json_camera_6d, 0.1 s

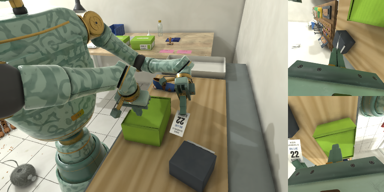R -19 63 668, 21 57 80, -94 -11 32, 0. L 145 60 646, -10 89 -45, 35 45 82, 0. Base. Camera 597, -10 -82 -57
{"right": {"position": [-0.019, 0.063, 0.668], "rotation": [-0.266, 0.817, -0.512, -0.942, -0.106, 0.320], "gripper": 0.000}, "left": {"position": [0.145, 0.060, 0.646], "rotation": [-0.932, 0.071, 0.356, 0.348, 0.452, 0.821], "gripper": 0.000}, "base": [0.000, 0.000, 0.000]}

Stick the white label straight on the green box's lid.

{"right": {"position": [-0.019, 0.063, 0.668], "rotation": [-0.266, 0.817, -0.512, -0.941, -0.106, 0.320], "gripper": 0.000}, "left": {"position": [0.115, 0.028, 0.672], "rotation": [-0.944, 0.111, 0.310, 0.328, 0.410, 0.851], "gripper": 0.000}, "base": [0.000, 0.000, 0.000]}
